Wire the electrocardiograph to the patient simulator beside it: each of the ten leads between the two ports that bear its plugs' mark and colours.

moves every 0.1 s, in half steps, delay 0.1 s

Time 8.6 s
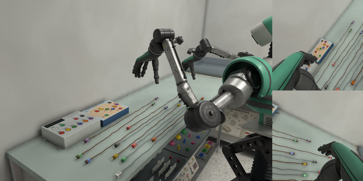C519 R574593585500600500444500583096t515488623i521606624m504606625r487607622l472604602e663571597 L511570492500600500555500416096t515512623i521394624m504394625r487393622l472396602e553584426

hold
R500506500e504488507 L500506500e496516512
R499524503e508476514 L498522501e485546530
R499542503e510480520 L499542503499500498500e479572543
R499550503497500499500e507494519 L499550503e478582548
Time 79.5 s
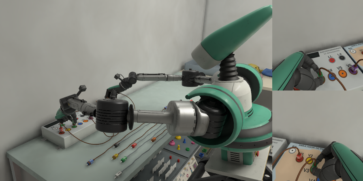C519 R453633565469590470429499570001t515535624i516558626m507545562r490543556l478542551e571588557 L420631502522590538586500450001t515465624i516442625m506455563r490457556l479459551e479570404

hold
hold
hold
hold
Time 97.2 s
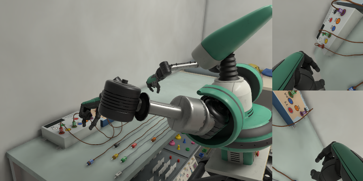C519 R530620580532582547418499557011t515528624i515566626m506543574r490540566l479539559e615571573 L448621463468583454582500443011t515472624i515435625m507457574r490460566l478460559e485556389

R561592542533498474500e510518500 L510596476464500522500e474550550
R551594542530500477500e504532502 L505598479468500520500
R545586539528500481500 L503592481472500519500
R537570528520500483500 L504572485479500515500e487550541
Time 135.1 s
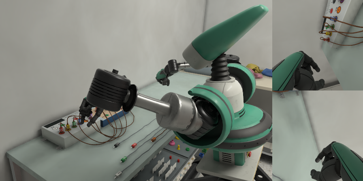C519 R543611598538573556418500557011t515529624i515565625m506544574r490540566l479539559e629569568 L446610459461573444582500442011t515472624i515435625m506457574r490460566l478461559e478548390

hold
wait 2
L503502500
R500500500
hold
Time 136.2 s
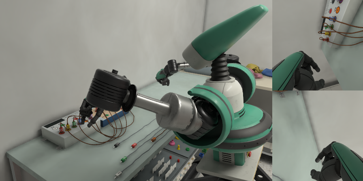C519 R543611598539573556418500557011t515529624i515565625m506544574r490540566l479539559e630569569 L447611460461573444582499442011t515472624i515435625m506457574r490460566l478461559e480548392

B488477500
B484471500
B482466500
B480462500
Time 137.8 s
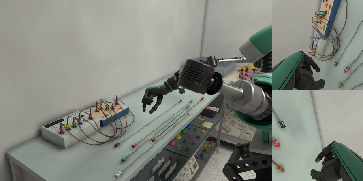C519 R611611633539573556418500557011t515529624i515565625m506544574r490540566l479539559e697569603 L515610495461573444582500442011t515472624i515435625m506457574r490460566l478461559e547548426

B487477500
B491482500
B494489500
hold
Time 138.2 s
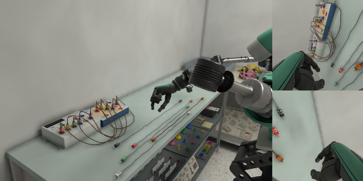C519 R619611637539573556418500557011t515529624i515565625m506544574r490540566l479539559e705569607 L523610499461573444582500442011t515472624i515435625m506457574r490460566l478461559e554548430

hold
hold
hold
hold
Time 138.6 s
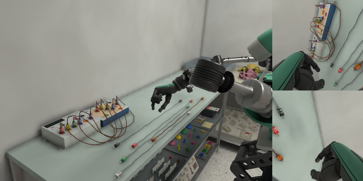C519 R619611637539573556418500557011t515529624i515565625m506544574r490540566l479539559e705569607 L522611499461573444582500442011t515472624i515435625m506457574r490460566l478461559e554548430

hold
R500516500503500498500 L500516500497500502500
R499538498507500495500 L498542501493500505500
R497574500511500492500 L498578504489500508500
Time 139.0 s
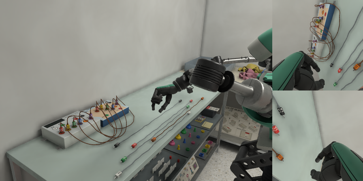C519 R619614637540571557418500557011t515529624i515565625m506544574r490540566l479539559e704570607 L523614499460571443582500442011t515472624i515435625m506457574r490460566l478461559e554549432

R498602501515500490500 L500606507485500510500e478532569
R498618501516500488500 L500620507484500512500e475552579
R498614501516500488500 L500618507485500513500e479568574
R498588501513500491500e455528509 L501592504488500511500e485560555
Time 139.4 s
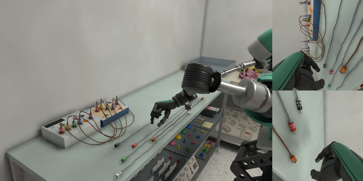C519 R619636638545562564418500557011t515529624i515565625m506544574r490540566l479539559e695573610 L522637500455561435582500443011t515472624i515435625m506457574r490460566l478461559e549559447

R499556498508500494500 L501560502492500506500e493540539
R502524499504500499500 L501526502
R502506499
hold
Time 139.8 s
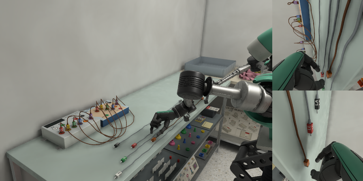C519 R619644638547558567418500557011t515529624i515565625m506544574r490540566l479539559e691577610 L522645500453557433582500443011t515472624i515435625m506457574r490460566l478461559e548565452

hold
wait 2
L499498498
hold
L499498498
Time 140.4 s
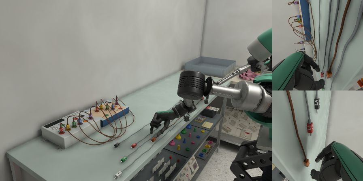C519 R619644638547558567418500557011t515529624i515565625m506544574r490540566l479539559e691577610 L522645500453557433582500443011t515472624i515435625m506457574r490460566l478461559e548565452

hold
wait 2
R500510500 L502510499
R500522500502498499500 L500520497
R498528501 L499528498500502500500
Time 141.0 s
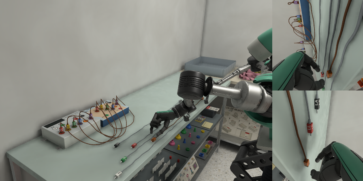C519 R619644638547558567418500557011t515529624i515565625m506544574r490540566l479539559e691577610 L522645500453558433582500443011t515472624i515435625m506457574r490460566l478461559e548565452

R498526501 L500528500e497524502
R500522500e497516500 L500522500e496528498
R502516499t500502500i500497500e502516499 L500516500t500497500i500502500e497524495
Rt500504500i500495500e502510499 Lt500495500i500504500
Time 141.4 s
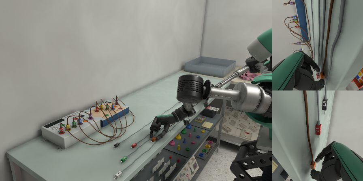C519 R618650638546557568418500557011t515529624i515565625m506544574r490540566l479539559e689580610 L522651500453558433581500442011t515472624i515435625m506457574r490460566l478461559e547570452

R500502500t500504500 Li500504500
Rt500504500i501495500 Lt501495500i501505500
Rt500504500i501495500 Lt501495500i501505500
Rt500504500i501495500 Lt501495500i501506500
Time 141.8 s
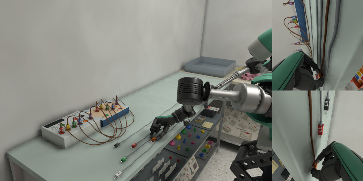C519 R619651638546557568418500557004t515533624i516560626m506544574r490540566l479539559e689580610 L522651500453558433581500442005t514467625i516438626m506457574r490460566l478461559e547571452

Rt500501500i500498500 L500502497t501495500i501506500
Rt500505498i500495498m500500499r500500499 Lt500498499i500504499
Rt500509497i501490496m500500497r500500497l500500497 Lt501492498i501509497m500500499r500500499
Rt501511496i502489496 Lt502487496i502514495m500500497r500500497l501500497
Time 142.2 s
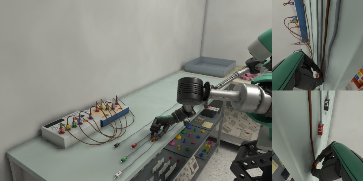C519 R619651638546557568418500557002t515534624i516558626m506544574r490540566l479539559e689580610 L522651500452558434581500442002t514465625i516440626m506457574r490460566l478461559e547571452

R500498500m500500497r500500497 L499500498t502485496i503515495
R499492498t501512496i502489496m500500497r500500497l501501498 L502494499m500500497r500500497
R497482495t501511497m500500497l501501498 L504486502m500500497r500500497l501499498
R494468492498500501500m500500497r500500497l501501498 L505470507m500500497l501499498
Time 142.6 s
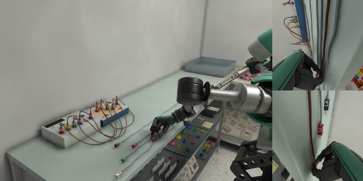C519 R618650638546557568418500557001t515535624i516558625m506544570r490540562l479540556e689580610 L522651500453558433581500442000t514464625i517441626m506457571r490460563l479461557e547570451

R489456488495500503500m500500497r500500497l500500498 L502454510503500498500m500500497r500500497l500500498
R472440481482500513500 L492436510516500488500m500500497r500500497l500500498
R453426475469500522500m500500497r500501497l500500498 L478422511531500478500
R439416469459500529500 L468414510543500470500m500500497r500499497l500499498e514466398
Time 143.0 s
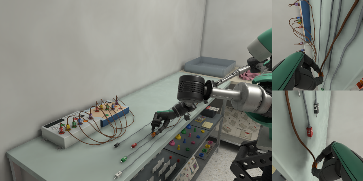C519 R614640635543565562418500557001t515534624i516557625m506544566r490540559l479540553e692577610 L522641502456565438581500442000t514464625i517441626m506456567r490460560l479460554e548565442

R435416470454502532500 L464414508547500467500e520474396
R433418471451502534500m500501498r500501499l500501499 L461416508547500467500m500500497l500499498
R434420473451500535500 L460416509547498467500
R436422474453500533500e494476499 L460420509547498467500m500499498r500499499
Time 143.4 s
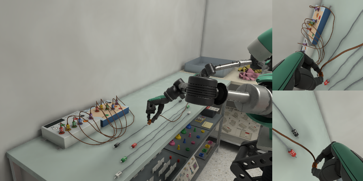C519 R602626628528587540418500557001t515534624i516557625m507545564r490541557l479541552e693573610 L516627505472587460581500442000t514464625i517441626m506456565r490459557l478459552e551562427

R441428475456500531500m500500499r499501499e494478499 L463426506545500471500
R455446481466500524500 L472444505536500477500
R471466486477500516500 L482464503523500484500r500498499
R487484495 L492484503
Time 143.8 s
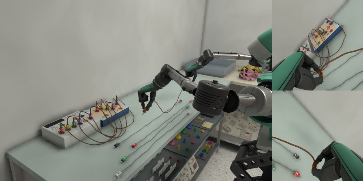C519 R589612621507599510418500557002t515534624i516557625m507545563r490542556l478542551e691569610 L509611508493599490582500443000t514464625i517441626m506455563r490459557l478459551e555563415

R497496500498500504500 L497494500503500498500
R500500500
hold
hold
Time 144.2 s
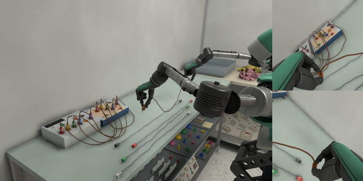C519 R587611621505600507418500557002t515534624i516557625m507545563r490542556l478542551e691569610 L508610508495600493582500443000t514464625i517441626m506455563r490457556l478459551e555563415

hold
L501502502
L503502500
Rt502512497r500501500
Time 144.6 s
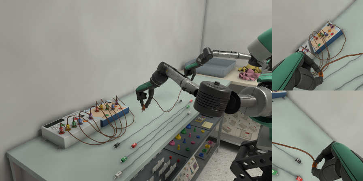C519 R587611621505600507418500557002t515534624i516557625m507545563r490542556l478542551e691569610 L508610508495600493582500443000t514464625i517441626m506455563r490457556l478459551e555563415

hold
hold
hold
hold
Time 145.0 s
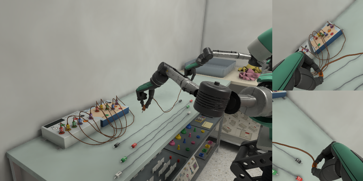C519 R587611621505600507418500557002t516535625i516558625m507545563r490543556l478542551e691569610 L509611508495600493582500443000t514464625i517441626m506455563r490457556l478459551e555563415

hold
hold
B501502500
B506509500
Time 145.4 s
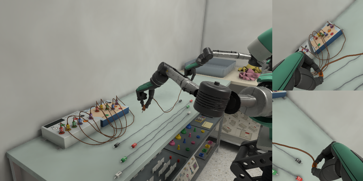C519 R587611621505600507418500557002t516535625i516558625m507545563r490543556l478542551e691569610 L508611508495600493582500443000t514464625i517441626m506455563r490457556l478459551e555563415

B512520500
B519532500
B525541500
B530548500
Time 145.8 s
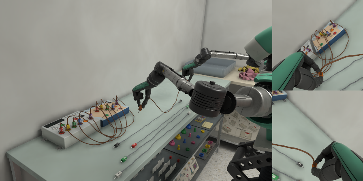C519 R578611617504600507418499557002t516535625i516558625m507545563r490543556l478542551e679569604 L499610504495600493582500443000t514464625i517441626m506455563r490457556l478459551e543563409

B533553499
B535556499
B535557499
B534555500
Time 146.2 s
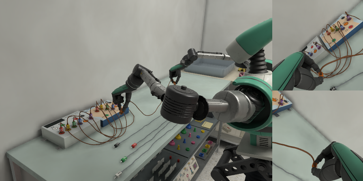C519 R554611607505600507418499557002t516535625i516558625m507545563r490543556l478542551e654569594 L475610494495600493582500443000t514464625i517441626m506455563r490457556l478459551e518563399

B531550500
B527542500
B521534500
R508498504498500501500 B514524500
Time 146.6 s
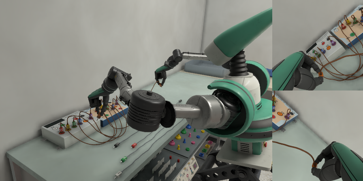C519 R531611597505600508418500557002t516535625i516558625m507545563r490543556l478542551e634569585 L452611485496600493582500442000t514464625i517441626m506455563r490457556l478459551e498563391

B507513500
R507498500
hold
hold
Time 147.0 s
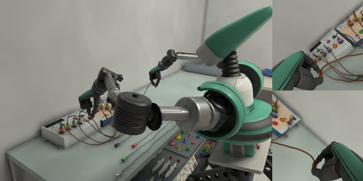C519 R527610595505600507418500557002t516535625i516558625m507545563r490543556l478542551e631569584 L448611482495600493582500442000t514464625i517441626m506455563r490457556l478459551e495563389

hold
L496502498
hold
Rt502512496i501490497
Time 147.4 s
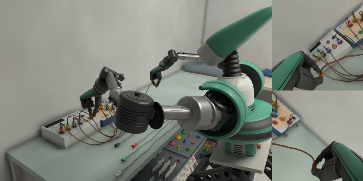C519 R527611595505600507418500557002t516535625i516558625m507545563r490543556l478542551e631569584 L448611482495600493582500443000t514464625i517441626m506455563r490457556l478459551e495563389

hold
hold
hold
hold
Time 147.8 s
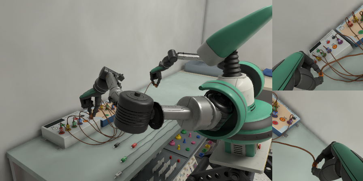C519 R527611595505600507418500557001t516536624i516559626m507545563r490543556l478542551e631569584 L448610483495600493582500442000t514464625i517441626m506455563r490457556l478459551e495563389

R487498492499502508500 L498498504507504500500
R472500481498506518500 L496498512516506498500
R446500465495512535500t501510497i502488496 L492498520529512496500
R424502451492518547500 L488500528541518496500
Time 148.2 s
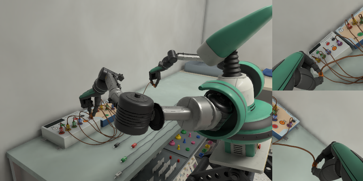C519 R523611592496600506420493560001t516536624i516559626m507545563r490543556l478542551e630570584 L448610485496600500580504440000t514464625i517441626m506455563r490457556l478459551e496565387

R408502443493520556500 L485500535549522497500
R402504437493520559500 L485500538552522497500
R402504437492522562500e437530501 L483500539554522496500
R400506438492522562500e424538497 L483500542554522496500
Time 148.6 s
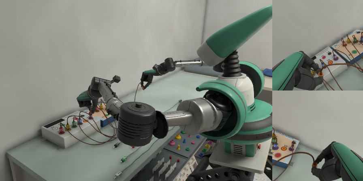C519 R503611580459591503437469571001t516535624i516558626m507545563r490543556l478542551e620575584 L445610493501594534571523433000t514464625i517441626m506455563r490457556l478459551e497571383

R396508443495518559500e409548489 L479502547550520499500
R393514456497516551500e399554478 L470508555542518500500
R394524482494510529500e403540470 L458520569525510497500
R399536510485506506500e414524468 L449534577504502488500
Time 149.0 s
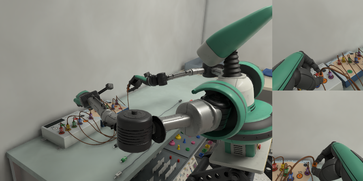C519 R480612570429570507461453579001t516535624i516558626m507545563r490543556l478542551e600584580 L440611505509579561562543434000t514464625i517441626m506455563r490457556l478459551e493578390

R425550529467504484500e436506475 L453546565483500468500
R453562533448502471500e455496481 L460556543467500450500
R470558531444500469500e466494483 L467554526463498448500
R479552522453500475500e468498483 L478550518467498457500
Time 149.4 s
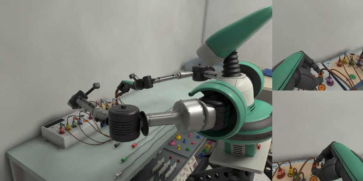C519 R466624574438578488459481589001t516535624i516558626m507545563r490543556l478542551e589585576 L432621516531581549569516430000t514464625i517441626m506455563r490457556l478459551e487579413

R491538511471500484500 L489538508480500475500
R499520506 L496522501
R501506502t500511497i502487496
R503504500500502500500 L500500497
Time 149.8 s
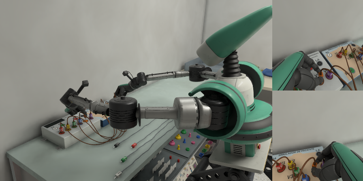C519 R464631575446580474457500590001t516535624i516558626m507545563r490543556l478542551e586585574 L430628517543581540570497429000t514464625i517441626m506455563r490457556l478459551e486580423

hold
Rt501513496i502487496
L498500501
hold
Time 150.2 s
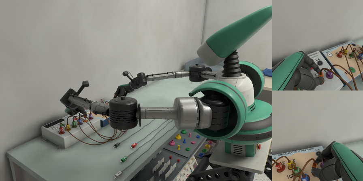C519 R464631575446580474458500591002t515534625i516557626m507545563r490543556l478542551e586586574 L430628517543581540571497429000t514464625i517441626m506455563r490457556l478459551e486580422

hold
R501504502500500497500 L500502503496500498500
R501506502501500494500 L501504504495500496500
R500508503 L501504504
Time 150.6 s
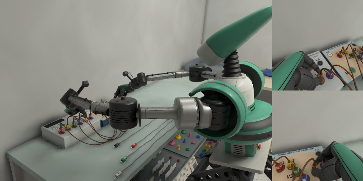C519 R465631575447581475458500591002t515534625i516557626m507545563r490543556l478542551e586585574 L430628518544581538570495429000t514464625i517441626m506455563r490457556l478459551e486580424

R500510503 L498508501
R501512502 L500508500
R501512502 L500508500
R500510503 L500508500
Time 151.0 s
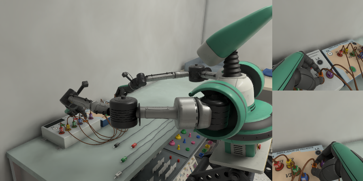C519 R465633575448582475458501591002t515534625i516557626m507545563r490543556l478542551e586586574 L430630518544581538570495429000t514464625i517441626m506455562r490457556l478459551e486581425

R500508503499500498500 L500506503498500501500
R500506503504500488500 L502504503490500510500
R497504502510500476500 L502502503483500517500
R494502502514500471500 L503500505478502521500
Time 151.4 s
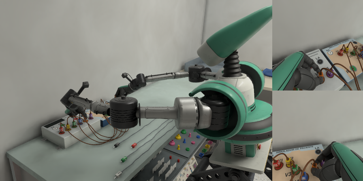C519 R465634575452585477458501591002t515534625i516556626m507545563r490543556l478542551e583585572 L430630518540585534571495430000t514464625i517441626m506455563r490457556l478459551e486578424

R494502499512500472500 L502500506478502521500e501464509
R497502500508500480500 L501502504486502515500
L500502500493500507500
hold
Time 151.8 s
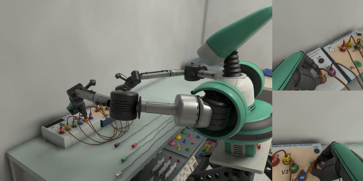C519 R464634575466593483458501591002t515534625i516557626m507545563r490543556l478542551e577582568 L430630518530592524570495429000t515464625i517441626m506455563r490457556l478459551e486574425

hold
hold
hold
hold
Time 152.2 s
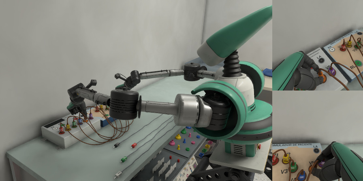C519 R464634575467593484458501591002t515534625i516557626m507545563r490543556l478542551e577582568 L430630518530593523571495429000t514464625i517441626m506455563r490457556l478459551e486573425

hold
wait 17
R498500501t502518495i503484494 Lt502483494i502518494m500500501
Rt503527489i505475488m500500501r500500501 Lt504474489i504527488r500500501
Rt504534485i506468483 Lt504467484i505533483
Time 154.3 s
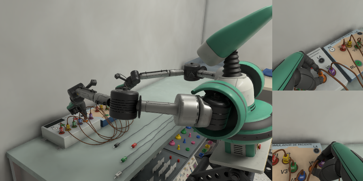C519 R464634575467593484458501591001t515534625i516556626m507545563r490543556l478542551e577582568 L430630518530593523571495429000t514464625i517442626m506455563r490457556l478459551e486573425

R498502501t504534484r500501500 L500504500t505467484r499500500
R498506501t505534484 L502508499t505467484
R498510501i506468482r500500499 L500512497i506533482m500500499
R498514501m500500499r500500499 L499516498
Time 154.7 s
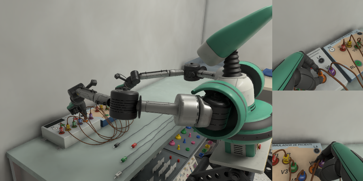C519 R464634575466593484458501591000t512536624i517556626m507545563r490543557l478542551e577582568 L430630518529593523571495430000t514463625i516442626m506455563r490457556l478459551e486573425

R498518501 L499518498499500498500
R500518503 L500518500
hold
hold
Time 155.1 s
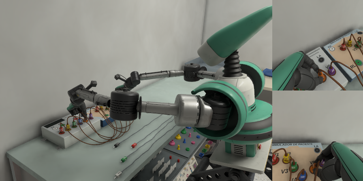C519 R464635575466593484457500590000t510536624i517556626m507545562r490543556l478542551e577583567 L430631518529593524571495430000t514463625i517442626m506455563r489457556l478459551e486574425

hold
R500510503
R500506503i506469483
Rt507524490i503477489m500500502r500499502l500500501
R500506503t505507497i500495497m500499505r500499503l501498505
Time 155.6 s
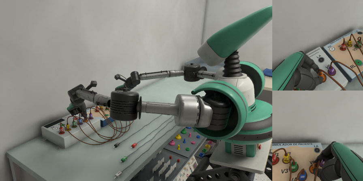C519 R464635575466593484457500590000t510536624i517556626m507545562r490543556l478542551e576583567 L430632518529593524571495430000t514463625i517442626m506455562r489457556l478459551e486574425

Rt505494500i498508499m500499510r500498508
Rt505493501i498510500m499500509r500498507l501498507
Rt504492501i498510500m499500508
R499504506t501496500i498508500m499501508r500499503
